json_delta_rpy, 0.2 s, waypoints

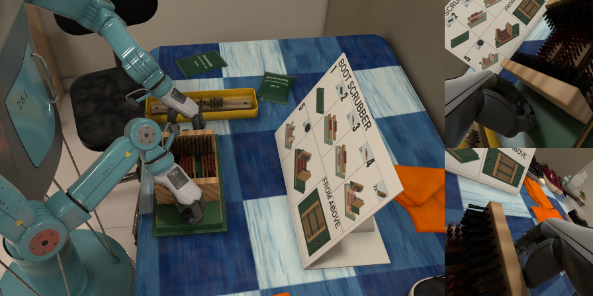R 442 -129 798, 0 0 -100, 67 -74 0, 18, tips 10 30 123, 24 61 125, 6 65 126. L 441 132 798, 0 0 -100, -96 29 0, 18, tips 23 -30 124, 24 -64 125, 6 -61 124. Base. Camera 488 -765 1677, 4 69 -73, 100 -7 -2

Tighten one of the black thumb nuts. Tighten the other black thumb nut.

{"right": {"position": {"x": -2.0, "y": -1.1, "z": -0.1}, "rotation": {"roll": 0.0, "pitch": 0.3, "yaw": -0.3}, "grip": 0.05, "thumb": {"thumb_x": 1.2, "thumb_y": 4.5, "thumb_z": -1.0}, "index": {"index_x": -0.8, "index_y": -1.9, "index_z": -0.5}, "middle": {"middle_x": 0.0, "middle_y": -2.4, "middle_z": -1.0}}, "left": {"position": {"x": -0.5, "y": -2.4, "z": 0.9}, "rotation": {"roll": -0.2, "pitch": 0.0, "yaw": -0.7}, "grip": 0.04, "thumb": {"thumb_x": -1.3, "thumb_y": -4.0, "thumb_z": -1.0}, "index": {"index_x": -0.5, "index_y": 2.0, "index_z": -0.5}, "middle": {"middle_x": 0.0, "middle_y": 1.0, "middle_z": -0.4}}}
